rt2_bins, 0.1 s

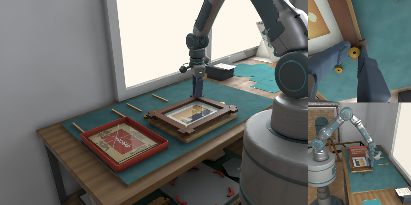R 571 -13 70, 5 -2 -100, 94 -35 5, 23. Base. Camera -416 672 557, 83 -39 -40, -45 -89 -6

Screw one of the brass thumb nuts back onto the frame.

0 127 126 128 128 128 83 215 128 128 128
